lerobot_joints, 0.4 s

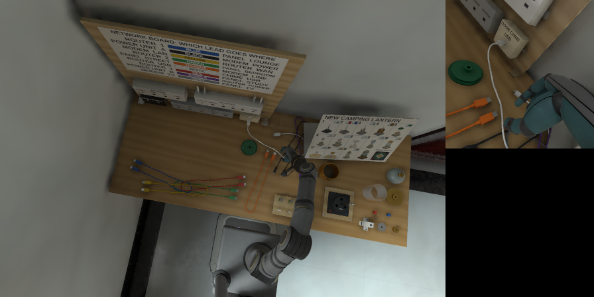R joints 19 26 5 99 45 35 -62, 553 -32 112, -5 17 -98, 95 30 0, 13, tips 13 21 104, 13 58 105, 6 37 62. Torso joints 505. Base. Camera 294 230 1356, 19 2 -98, 18 -98 1
{"j1.pos": 18.8, "j2.pos": 26.4, "j3.pos": 4.8, "j4.pos": 98.7, "j5.pos": 44.9, "j6.pos": 35.2, "j7.pos": -62.2, "grip.pos": 16, "thumb_x.pos": 12.7, "thumb_y.pos": 21.3, "thumb_z.pos": 104.1, "index_x.pos": 12.7, "index_y.pos": 57.7, "index_z.pos": 104.9, "middle_x.pos": 5.7, "middle_y.pos": 36.5, "middle_z.pos": 61.9, "t1.pos": 505.4, "forward.pos": 0.0, "left.pos": 0.0, "turn_left.pos": 0.0}

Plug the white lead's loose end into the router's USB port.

{"j1.pos": 13.7, "j2.pos": 41.8, "j3.pos": 1.8, "j4.pos": 76.2, "j5.pos": 39.5, "j6.pos": 39.8, "j7.pos": -53.3, "grip.pos": 16, "thumb_x.pos": 12.0, "thumb_y.pos": 21.8, "thumb_z.pos": 104.1, "index_x.pos": 12.6, "index_y.pos": 57.4, "index_z.pos": 104.9, "middle_x.pos": 5.7, "middle_y.pos": 36.5, "middle_z.pos": 61.9, "t1.pos": 505.4, "forward.pos": 0.0, "left.pos": 0.1, "turn_left.pos": 0.0}
